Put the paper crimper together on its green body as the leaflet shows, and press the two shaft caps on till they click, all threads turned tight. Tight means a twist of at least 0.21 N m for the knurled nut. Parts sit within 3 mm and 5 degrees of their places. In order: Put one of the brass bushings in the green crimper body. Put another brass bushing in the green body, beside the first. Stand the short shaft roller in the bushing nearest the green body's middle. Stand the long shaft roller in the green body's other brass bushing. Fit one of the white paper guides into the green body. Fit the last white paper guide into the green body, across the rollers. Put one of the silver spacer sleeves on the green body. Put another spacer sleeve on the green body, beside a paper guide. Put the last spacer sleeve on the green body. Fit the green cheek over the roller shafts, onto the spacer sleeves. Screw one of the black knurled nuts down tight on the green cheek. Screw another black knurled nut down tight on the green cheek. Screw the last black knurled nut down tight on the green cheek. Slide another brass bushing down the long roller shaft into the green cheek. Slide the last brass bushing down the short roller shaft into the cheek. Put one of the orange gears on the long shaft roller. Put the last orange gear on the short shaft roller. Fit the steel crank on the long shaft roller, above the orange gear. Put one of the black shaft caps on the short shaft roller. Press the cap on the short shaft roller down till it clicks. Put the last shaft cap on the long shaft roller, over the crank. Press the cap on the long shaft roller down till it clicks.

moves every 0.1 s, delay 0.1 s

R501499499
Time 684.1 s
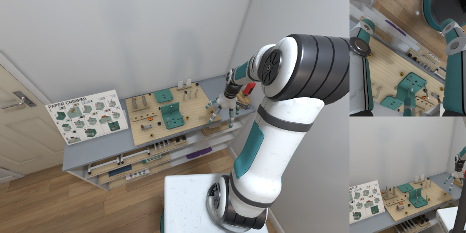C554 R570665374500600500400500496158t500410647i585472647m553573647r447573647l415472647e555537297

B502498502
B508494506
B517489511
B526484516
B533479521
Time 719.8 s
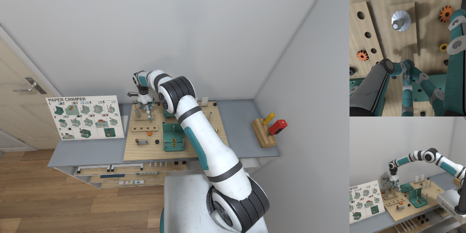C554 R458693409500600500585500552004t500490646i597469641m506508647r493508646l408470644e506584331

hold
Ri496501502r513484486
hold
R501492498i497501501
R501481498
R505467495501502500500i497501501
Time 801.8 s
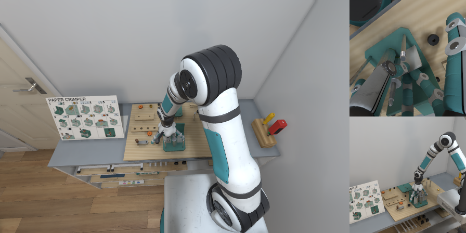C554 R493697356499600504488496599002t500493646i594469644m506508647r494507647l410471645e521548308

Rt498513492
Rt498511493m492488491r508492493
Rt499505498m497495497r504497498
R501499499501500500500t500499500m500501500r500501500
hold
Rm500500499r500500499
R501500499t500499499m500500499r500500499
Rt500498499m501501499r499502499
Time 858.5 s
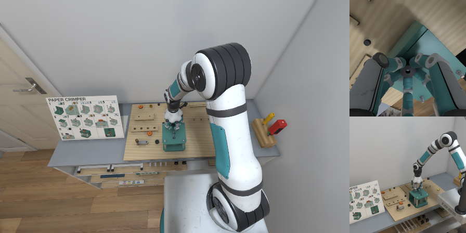C554 R502689371500600495472496404022t500481646i518494645m512515646r489515646l482495646e527549313

R501499499500553497500i479506487m485482485r511481487l521503488
R501499499500552497500
R501499499500552497500
R501499499500553496500i479508487
R501499499499553496500
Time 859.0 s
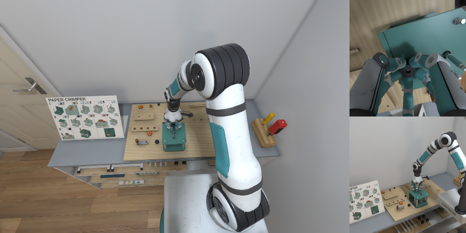C554 R502689371500600494404498471022t500481646i518493646m512515646r490516646l482495645e527549314

R501499499499552497500
R501499499500552497500
R501499499500553496500
R501499499500553496500
R501499499500552497500
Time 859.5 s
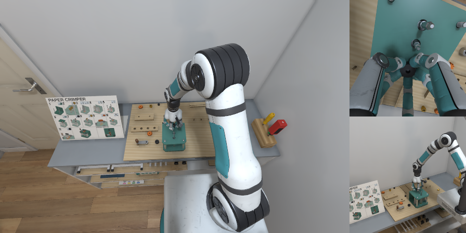C554 R502690371500600493423505563022t500481646i519493646m512515646r490515645l483494645e527549314

R501499499500552497500m486483486r510483488
R501499499500553497500
R501499499500553496500
R501499499500553496500
R501499499500552497500
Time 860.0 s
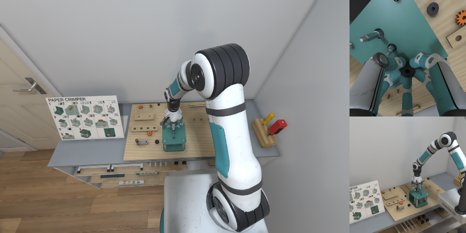C554 R502690371500600493510507599021t500480646i518494646m510515645r488514645l482493646e527549314

R501499499500552497500t500517490i479506487m488483488r513484489l521506487
R501499499500553496500
R501499499500553496500
R501499499500553497500
R501499499500553497500i480504488m489482488r514483487l522507486
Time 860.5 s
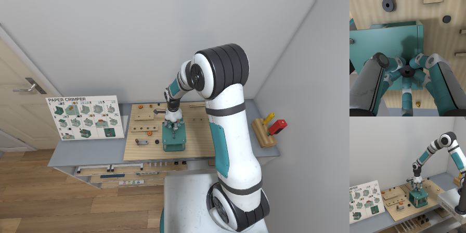C554 R502690371500600493588503547022t500481646i518495645m510515645r488514646l482493646e527550314

R501499499500552496500
R501499499500552496500
R501499499500552496500
R501499499500537497500
R501499499500516499500
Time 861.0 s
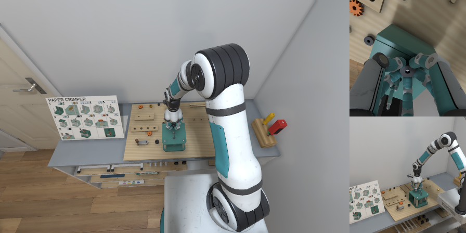C554 R502690371500600493588497453022t500481646i517494645m511515646r489515646l482495646e527549314

hold
Ri481506488m487482487r512481487l523504486
Rt500515492i482505490m488484489r511483489l521504488
Rt500507496i492502496m495492495r505492495l510502495
R501498499500499500500t500499500i500499500m500499500r501500500l500501500
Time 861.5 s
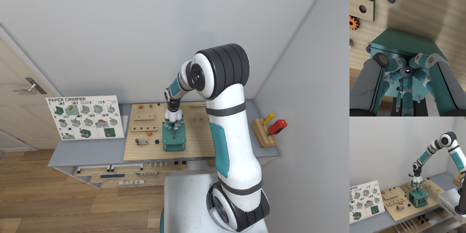C554 R502690371500600493581496441022t500481646i517494645m511515646r489515646l482495646e527549314

R501495499500495500500m501500500r500501500l499500500
R501492499500490500500i500500499m500500499
R501491499500477502500t500500499i500500499m500500499r500500499l500500499
R501491499500461503500t500499499i501500499m501501499r499501499l499500499
R501493499500451503500t500496500i504499501m503504500r497504500l495498500
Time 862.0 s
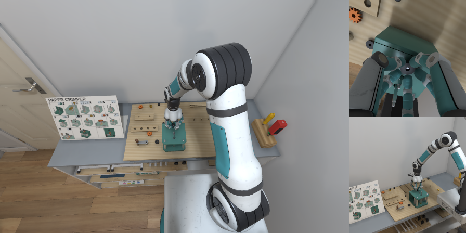C554 R502687371500600493590497457025t500480646i519493645m512516646r488517646l480494646e528548313

R501495499500449503500t500495501i505499501m503504501
R501498499499449504500i504499501m502504501r497503500
R501499499499449504500i503499501
R501499499500448504500r499501500l499499500
R501499499500448504500t500499500m501501500
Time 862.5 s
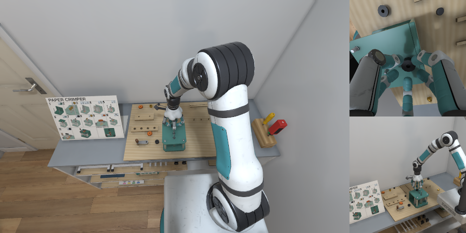C554 R502686371500600493583504555035t500474646i524492646m515521646r485521646l475493646e528547312

R501499499500449504500
R501499499500449503500
R501499499500448503500
R501499499500448504500i501500500
R502499499500449504500
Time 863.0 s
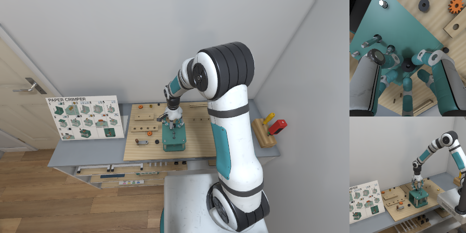C554 R502685371501600493511507599037t500474646i524492646m516522646r485521646l475492646e528547312

R502499499500449504500
R501499499500448504500
R500499499500448503500
R501499499500449503500
R501499499500449504500
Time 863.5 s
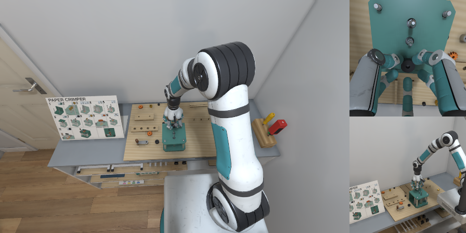C554 R502685371500600493425505566037t500474646i525492646m516522646r485521646l475492646e528547312

R501499499500449504500
R501499499500448503500
R501500499500448503500
R501500499500449504500
R501502499500449504500
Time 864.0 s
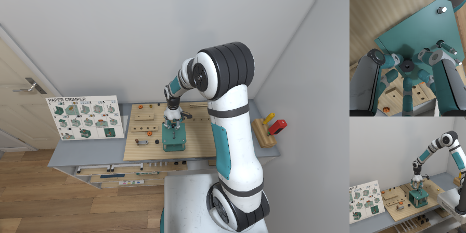C554 R502686371501600493403499475037t500474646i525492646m516522646r485521646l475492646e528548312

R501504499500448504500
R501506499500448504500
R501506499500449504500
R501505499500457503500
R501502499500476502500
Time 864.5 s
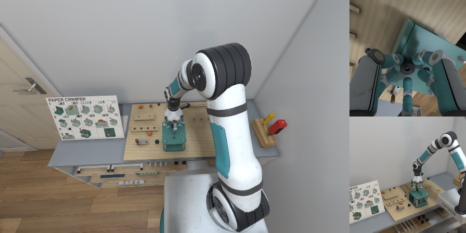C554 R502688371500600493465493407037t500474646i525492646m516522646r485521646l475492646e527549313

hold
hold
R501499499501503499500
R501499499501507499500t500504500i496501500m498497500r502497500l504501500
R501499499500510499500t500507500i493502500m496494500r504494500l507502500
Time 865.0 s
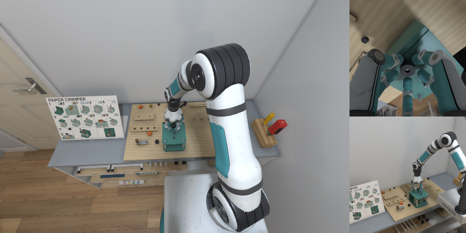C554 R502689371501600493483494402037t500474646i525492646m516522646r485521646l475492646e527549313

R502499499500515499500t500504500i496502500r503497500l504501500
R501500499500530498500t500504500i496502500r503496500l505502500
R501500499500544498500r501500500l501500500
R501499499501550497500t500505498i492503496m495494496r505493496l509503496
R501499499500551496500t500511493i483505490m489486490r510486490l517505490
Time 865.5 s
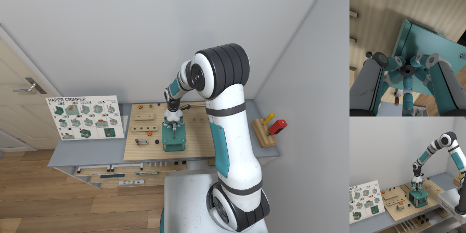C554 R502689371500600493442494419026t500479647i520494647m513517647r488517647l480494647e527549314

R501499499500552496500t500516490i478507485m485481485r513480485l523506485
R501498499500552497500t500515491i479507487m486483487r512481487l522506486
R501498499501551497500i480507487
R502498499500551496500r511482488l522505487
R501498499500552496500
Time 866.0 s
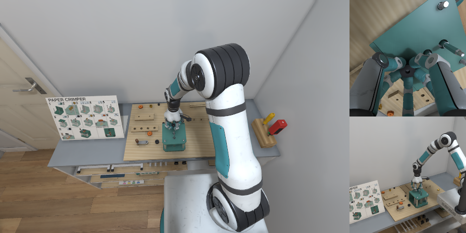C554 R502690371500600493400500501022t500481645i518494645m512514645r490516645l481495646e527549314

R502498499500552497500l522504487
R502498499500552497500
R502498499500552496500
R502498499500551496500
R502498499500551496500i480509487m486485488r510482488
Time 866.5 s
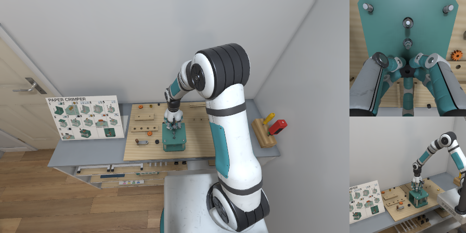C554 R502690371500600494444505583022t500481646i518494645m512514645r490516645l482495646e527549314

R502498499500552496500
R502498499500552497500
R502498498500552497500
R502498498499552496500
R501498498499551496500
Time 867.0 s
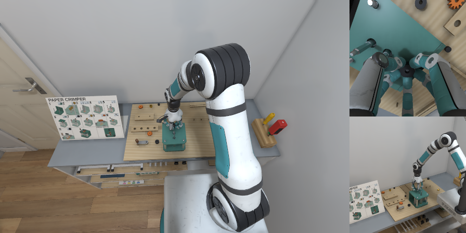C554 R502690371500600494537505593022t500480646i518494645m511514645r489515645l481494646e527549313

R501498498499551497500t500516491i481507488m488485490l522506486
R502498498500552497500
R501498498500552496500
R501498498499549496500
R501498498499532498500
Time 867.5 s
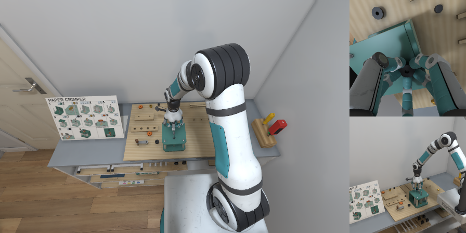C554 R502690371501600494599500514022t500481646i517495645m510515645r488515645l481493646e527549314

R501498498500513500500
Ri481506489m489484489r513483488l523506485
hold
R501498498499499500500t500513493i485505492m491487492r510486491l519505489
Rt500505498i494502497m496495497r504495497l507502496
R501497498499497500500t500499500i500500499m499500500r499500500l499500500
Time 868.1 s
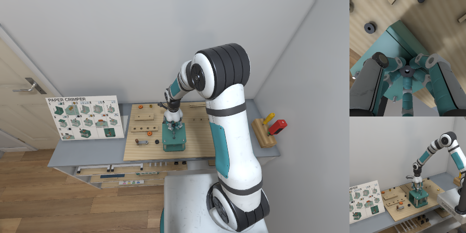C554 R502690371500600494600500493022t500480646i518495645m510515645r488515646l481493646e527549313

R501495498499493500500i501500500m500501500
R501492499499488501500r500500499
R501491499500473502500t500500499i500500499m500500499r500501499l499500499
R501491499500457503500t500498500i501499499m501501499r499503500l497499500
R500493499500449503500t500496500i504498500m503504500r497504500l495498500
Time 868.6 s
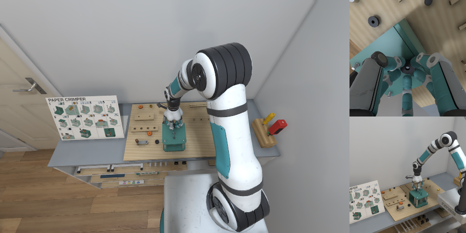C554 R502687371500600493599501515025t500479646i520494645m511516645r488516645l480493646e528548312

R501496499500448504500t500496501i504498502m504504502r497504501
R501499499499448504500i504499502r498503501
R501499499500448503500i502499501m502502501
R501499499500448503500t500499500
R501499499500448504500i501499500r500501500
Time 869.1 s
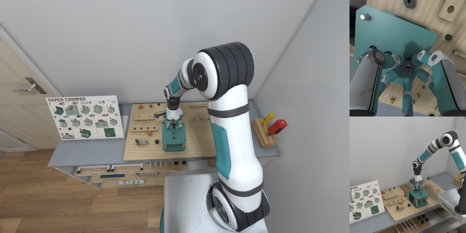C554 R502686371501600493544506590035t500475646i524492646m515520647r485520646l475491646e528547312

R501499500500448504500t500499500
R501499499500448504500
R501499499500448503500
R501499499500448503500
R501499499500448503500
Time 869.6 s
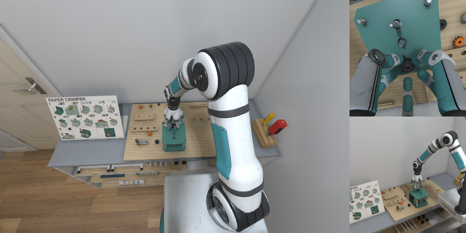C554 R502686371500600494450506586037t500474646i525492646m515521646r485521646l475491646e528547312

R501499499499448504500
R501499499499447504500
R501499499500447504500
R501499499501448503500
R501499499500448503500
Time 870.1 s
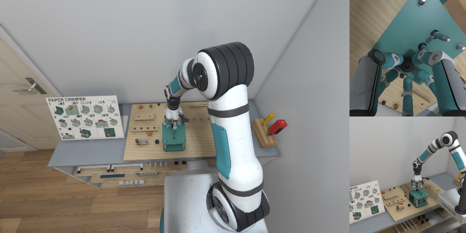C554 R502686371500600493400500506037t500474646i525492646m515521646r485521646l475491646e528548312

R501500499500448504500
R501503499500448504500
R501506499500448504500
R501507499500448503500
R501506499500449503500
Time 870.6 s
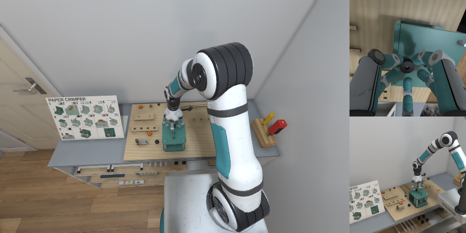C554 R502687371500600493439495421037t500474646i525492646m515521646r485521646l475491646e527548313

R501504499500465503500
R501501499500486502500
hold
hold
R501499499500503499500t500501500m500499500l500501500
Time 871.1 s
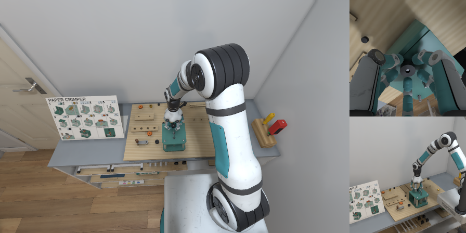C554 R502689371500600493485493401037t500474646i525492646m515521646r485521646l475491646e527549314

R501499499500507499500t500504500i496502500m498497500r502497500l503502500
R501499499500510500500t500505500m497496500l506503500
R501499499501515499500t500505500i496502500m497496500r503496500l504501500
R501499499501529498500t500505500i495501500m497496500r503496500l504501500
R501499499500544497500t500505500i495501500m497496500r503496500l504501500
